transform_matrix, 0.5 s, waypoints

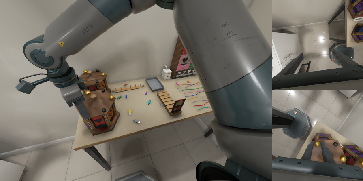R 431 125 175, 0 0 -100, 92 38 0, 34. L 458 536 296, 0 0 -100, 0 -100 0, 128. Base. Head -16 42. Camera 134 -20 526, 71 -21 -67, -27 -96 0
right matrix: -0.385 0.923 -0.003 0.431 0.923 0.385 0.004 0.125 0.005 -0.001 -1.000 0.175; gripper: 0.034
left matrix: 1.000 0.001 -0.002 0.458 0.001 -1.000 -0.001 0.536 -0.002 0.001 -1.000 0.296; gripper: 0.128
base: 0.000 0.000 0.000
head: -0.279 0.733

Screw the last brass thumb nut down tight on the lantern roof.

right matrix: -0.934 0.357 0.000 0.431 0.357 0.934 0.001 0.125 0.000 0.001 -1.000 0.175
left matrix: 1.000 0.001 -0.001 0.458 0.001 -1.000 -0.001 0.536 -0.001 0.001 -1.000 0.295
